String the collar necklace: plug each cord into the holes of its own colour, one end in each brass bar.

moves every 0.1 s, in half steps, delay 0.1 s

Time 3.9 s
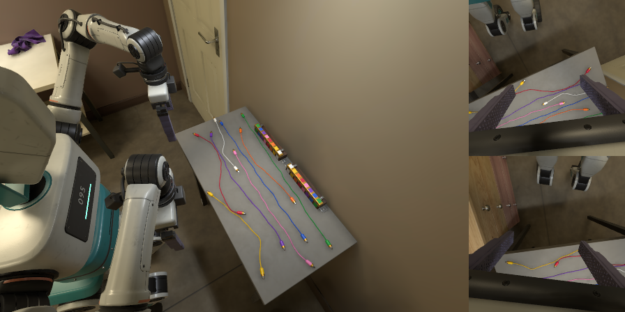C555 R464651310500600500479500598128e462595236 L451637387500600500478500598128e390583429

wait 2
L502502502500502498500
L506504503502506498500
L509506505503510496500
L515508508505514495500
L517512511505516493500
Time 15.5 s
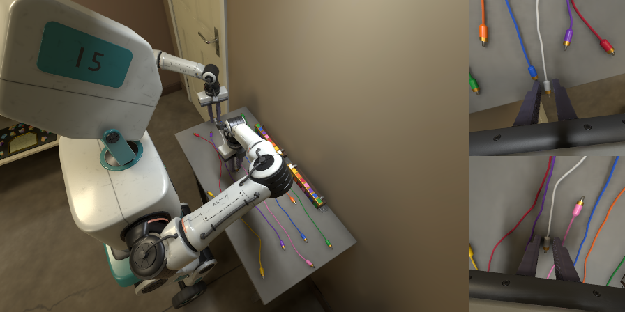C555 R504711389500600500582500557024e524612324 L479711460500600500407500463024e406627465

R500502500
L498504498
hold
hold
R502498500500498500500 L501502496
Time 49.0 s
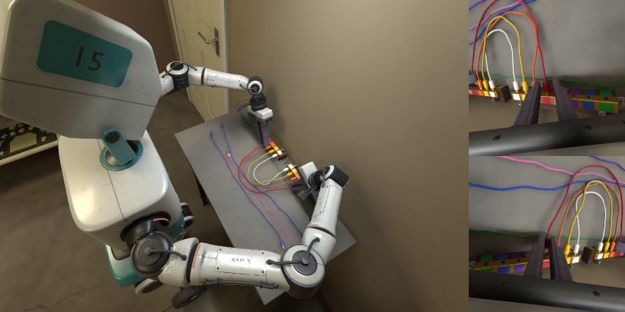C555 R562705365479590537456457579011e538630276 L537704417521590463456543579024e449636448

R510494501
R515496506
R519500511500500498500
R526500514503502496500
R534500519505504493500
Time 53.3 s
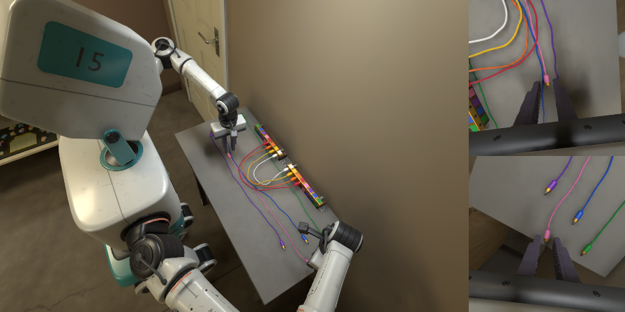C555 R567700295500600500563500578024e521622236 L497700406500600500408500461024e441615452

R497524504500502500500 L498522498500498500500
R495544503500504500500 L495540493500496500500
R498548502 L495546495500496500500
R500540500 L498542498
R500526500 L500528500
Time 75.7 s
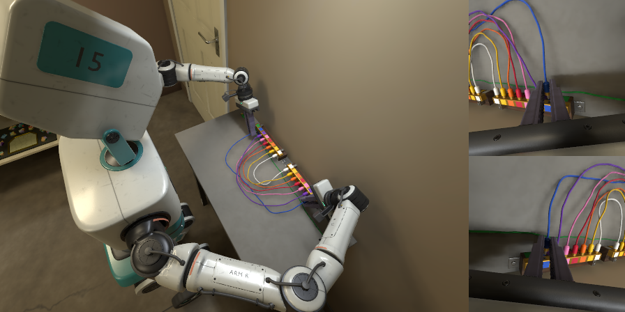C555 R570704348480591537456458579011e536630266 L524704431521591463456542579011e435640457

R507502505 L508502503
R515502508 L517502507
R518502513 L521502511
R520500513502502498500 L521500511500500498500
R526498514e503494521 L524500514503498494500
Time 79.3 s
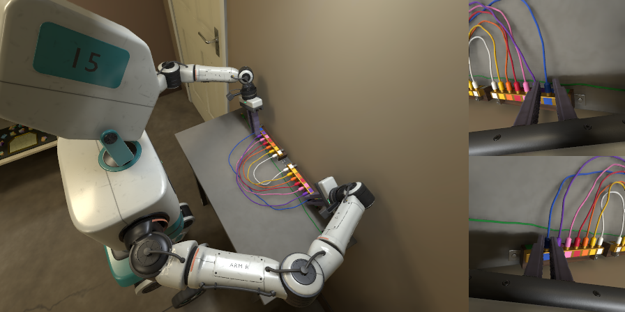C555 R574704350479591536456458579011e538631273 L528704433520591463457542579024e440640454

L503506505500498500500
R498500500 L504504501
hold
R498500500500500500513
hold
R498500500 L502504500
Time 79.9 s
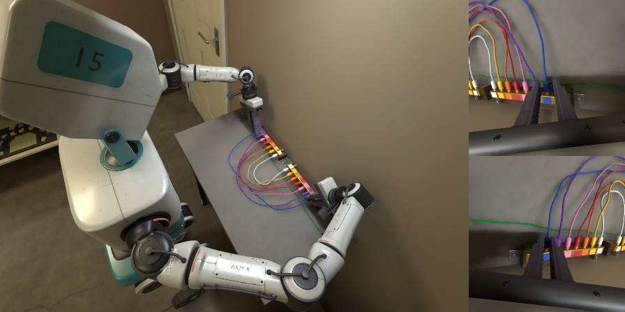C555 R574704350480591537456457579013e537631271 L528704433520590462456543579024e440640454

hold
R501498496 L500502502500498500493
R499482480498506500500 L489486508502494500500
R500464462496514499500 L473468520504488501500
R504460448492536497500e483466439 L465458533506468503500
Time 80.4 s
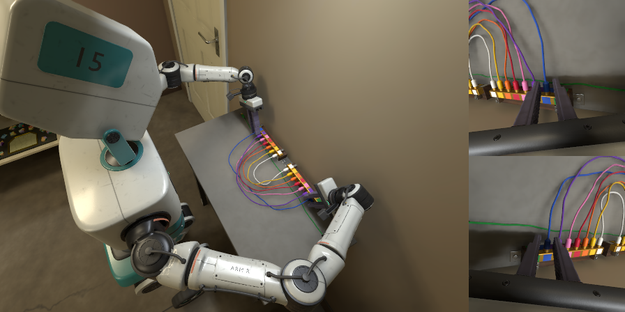C555 R574702347481591537459458581024e536629266 L527702435521591464454542578017e436638457

R511468439486556496500e475458434 L465466543507448507500
R515476440482566497500e478468446 L473476547509440509500
R518484444482568499500e483474465 L479484547508438511500
R520492448482568501500 L483490548506438511500
R521496451481568503500 L483496548504438513500
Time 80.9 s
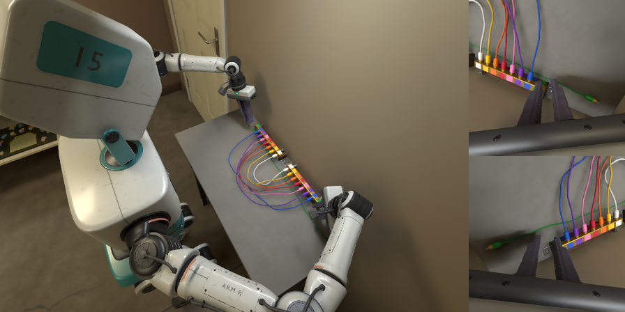C555 R577695333500595530501470595024e531621254 L520695445528594482422534553017e426632461

R521498453483568506500 L485498546504438513500
R521502455483568508500 L485502544502438512500
R521506455484568510500 L488506543502438512500
R521508457486566510500 L490510543500438514500
R518516460488566512500 L492514539498438514500e524490489
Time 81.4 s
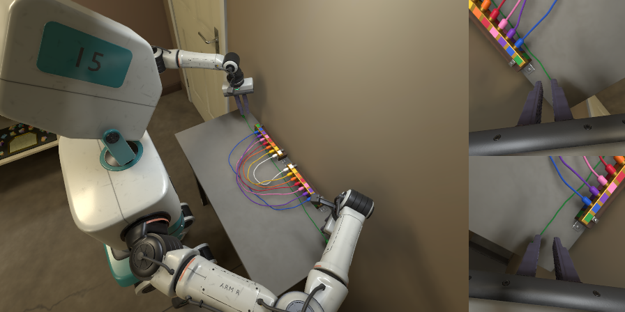C555 R583694320508599511560486579024e531618254 L515695458522598500402522501017e425628461

R517520464488564514500e511498532 L491518537498442512500
R514524476492550511500e510500528 L494522525499456508500
R508524487495530505500 L496524516497472506500
R503516492498514502500 L497516506497486504500
hold
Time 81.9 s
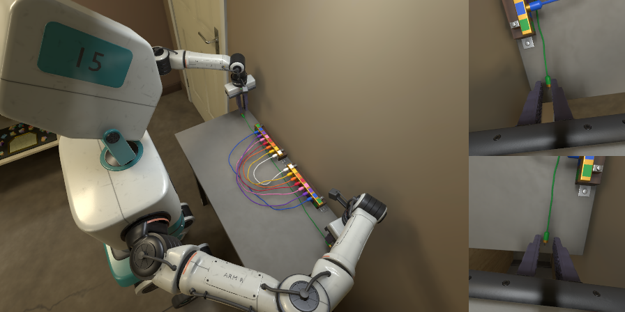C555 R587700312500600500592500540024e533618261 L514701466511599505411512456017e432628459

L500500500
hold
hold
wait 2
L496496497
hold
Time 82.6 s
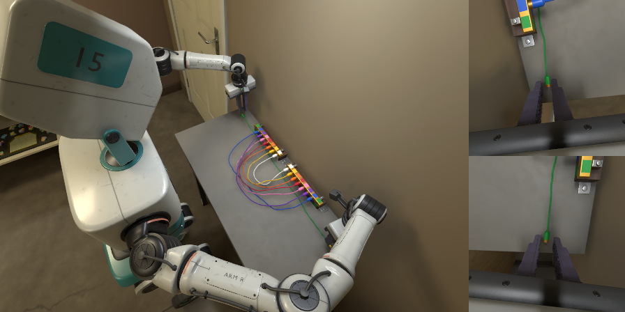C555 R587700312500600500592500539024e533618261 L513701466510599505411512455017e432628459

L498496498
hold
hold
hold
R500524500500496500500 L501524504500506500500
R500546500500492500500 L505546505500510500500
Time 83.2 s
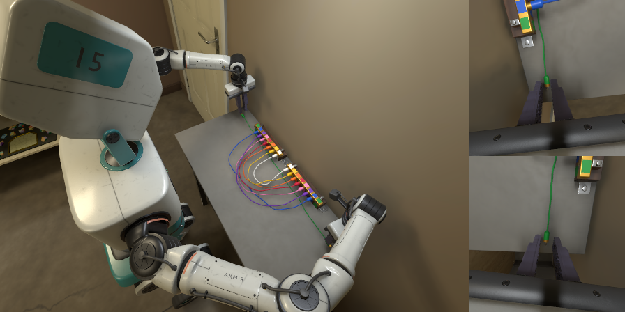C555 R587700312500600500592500539024e533618261 L513700466510599505411512455017e431628459

R500552500 L505552505
R500540500 L506542503
R500526500 L502528500
R500514500500500500476 L502512500502500498483
L500504500
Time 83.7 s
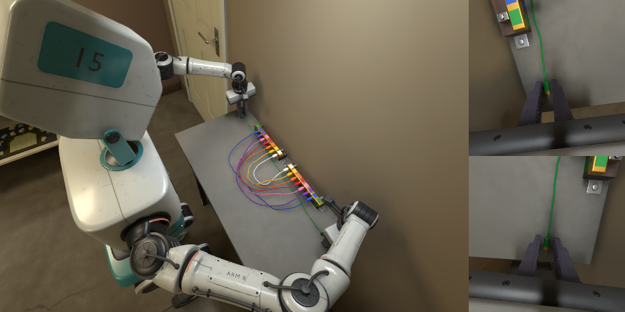C555 R587711312500600500591500542024e534623262 L514711467511599505409511459017e433633458

L500500500500500500500
hold
hold
hold
R498496502 L498496498
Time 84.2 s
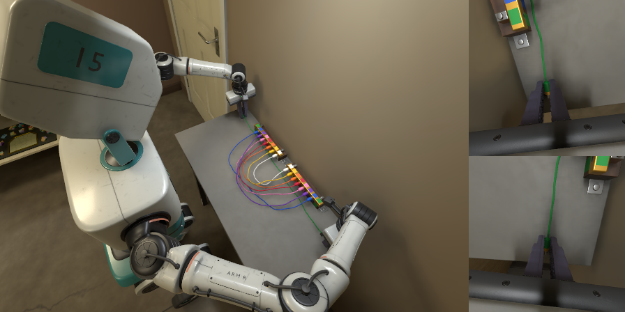C555 R587712312500600500591500542011e535623262 L514711467511599505409512459011e433633458

R489478508500492498500 L492480483
R479458517503480496500 L485462467500504500500
R472454526507462493500 L481454451501524496500
R469462530510444489500 L484456441501544490500
R471472532512434488500e485490465 L490468444502558488500
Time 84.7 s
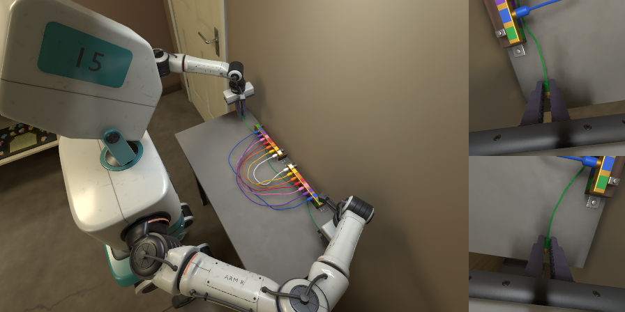C555 R583705315503600503583496556011e533620258 L512705460513599505407514466011e428630460

R473480534514432488500 L497480451500564488500
R473488534515432492500 L500490456498566488500
R475494535517434494500 L504496458498566486500
R477498535517434494500 L507498463496564485500
R478500537519432497500 L507500465494564487500
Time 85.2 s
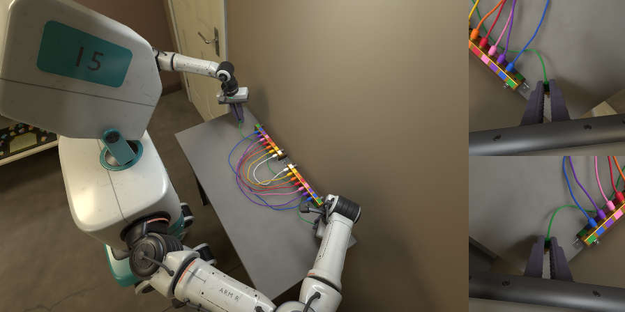C555 R575700324507598520533479592011e529621250 L511699447525597494406526523011e420630463

R482502538518432501500 L511504467492566489500
R486506540518432501500e513516522 L517506470492566489500
R491512545518432503500e520516541 L524512473489566490500
R497516546518438505500e526524556 L528516478491562491500
R510518542512458504500e524520560 L534518487495542493500
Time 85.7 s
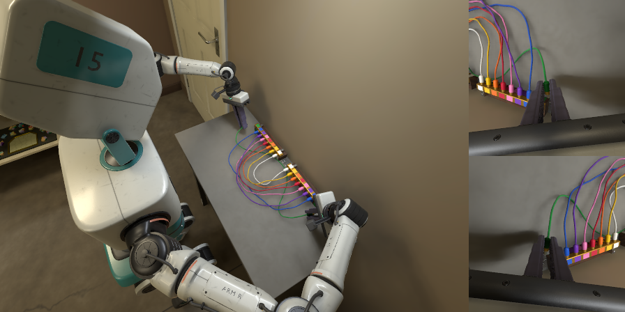C555 R571701335489593535473463589011e532625254 L515701438525592470439539570011e423636462

R517518535506480501500 L535516495499520496500e543506482
R511512520 L520512499
R503504507500498498500
R500500498 L500500502500500500500
L500500502
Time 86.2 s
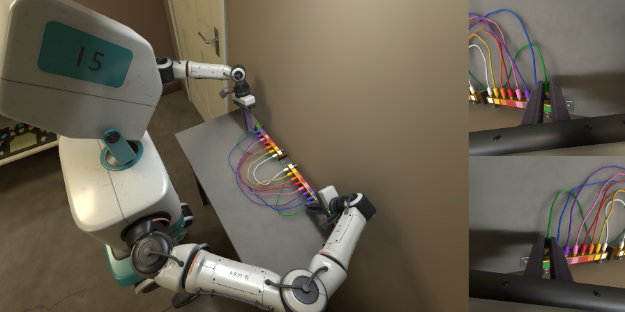C555 R573704343479590537456457579011e536628264 L521704436521591463456542579011e432638459

hold
R502500500
R510500503 L510500503
R515500508 L517502509
R520500513 L523502511
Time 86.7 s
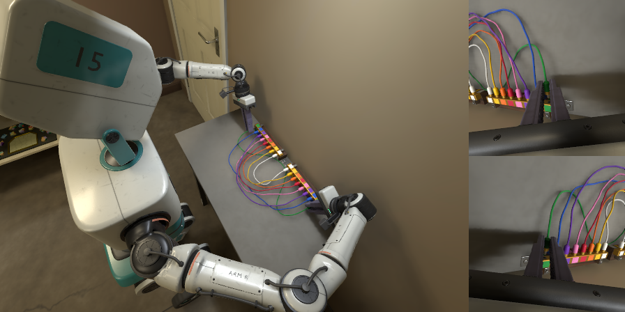C555 R574704343480591537456458579011e536629265 L522704437521591463456543579011e433638458

R522500513500500498500 L522500513500498498500
R528500514503502496500 L530498517503496494500
R534500519505504495500 L539500522505496491500
R536500519505504493500 L539502522505496491500
R534500519 L536502519
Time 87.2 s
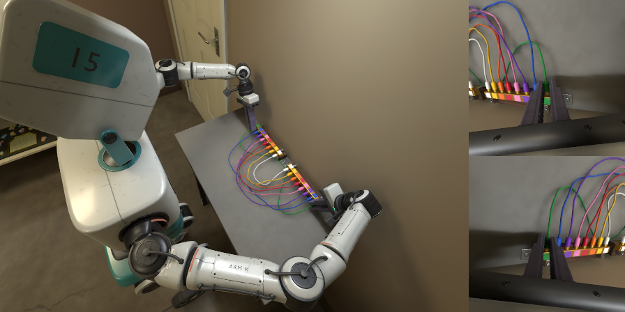C555 R577704345479590537456457579011e537630272 L525704439520591463456542579011e438639455

R519500509503504494500 L519502509501496494500
R502500500500502498500 L500502498500498498500
R498500498 L498502498
R498500498 L498502498
L498502498500500500500
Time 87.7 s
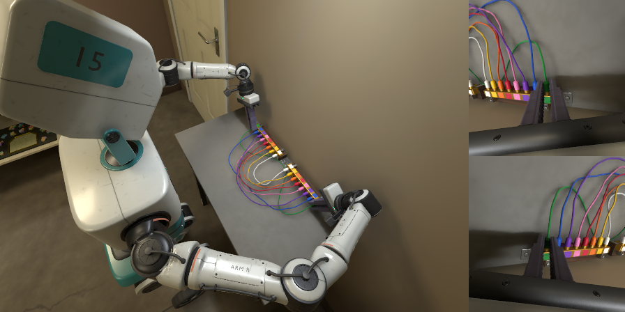C555 R577704345480591537456458579011e537630269 L525704439521591463456542579011e437638456

hold
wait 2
R500500498500500502513 L498502498500500500513
hold
R498500498
hold
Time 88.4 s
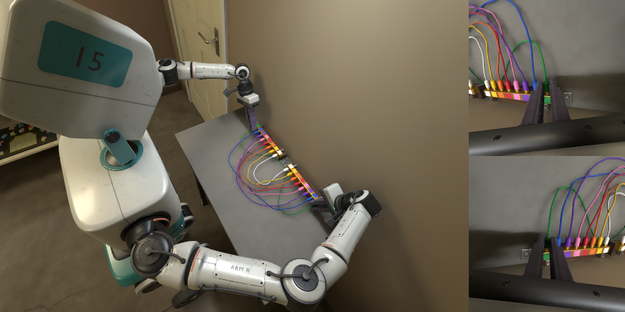C555 R577704345479590537456457579011e537630270 L525704439521591463456542579011e436638456

hold
hold
R501486494 L495486503
R500464484 L484464510
R490440468500500500526 L468440510500500500526
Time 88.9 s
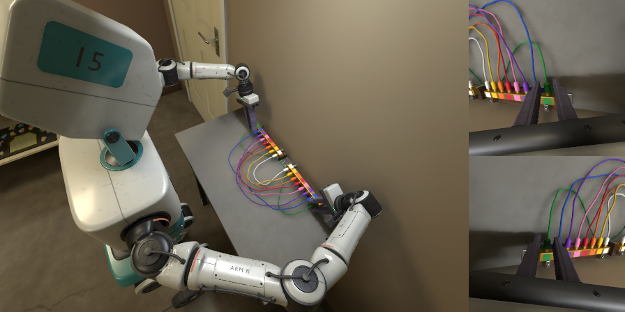C555 R577703344479590537456457579024e537629269 L525703439521591463456542579024e436638457

R474424456 L449424503
R461420450 L436418495
R451422448500500500500 L429422486
R452436455 L436436483
R461454464e476484456 L450454485
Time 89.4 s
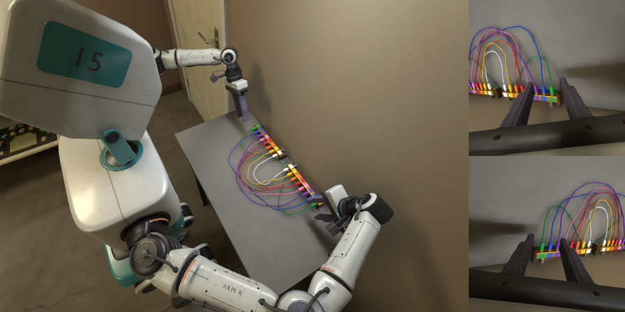C555 R570684332480591537456457579050e531622253 L511684439521591464456542579050e421631463

R477474478 L469474491
R491490493 L488490496
hold
hold
hold
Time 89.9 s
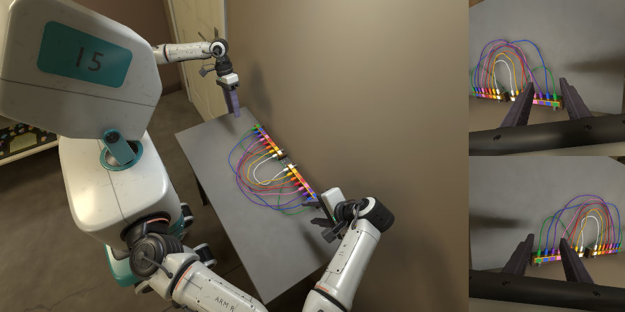C555 R564677327479590537456457579050e528620247 L503677436521591463456542579050e415628464

hold
hold
hold
hold
hold
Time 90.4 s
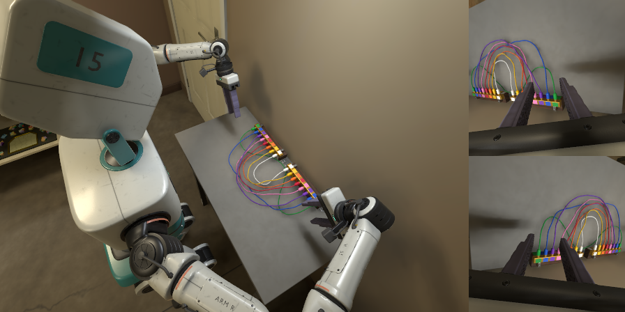C555 R564677327479590537456457579050e528620247 L503677436521591463456542579050e415628464

hold
hold
hold
hold
hold
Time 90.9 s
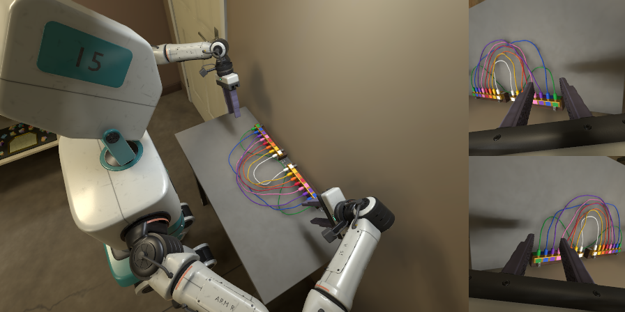C555 R564677327479590537456457579050e528620247 L503677436521591463456542579050e415628464

done
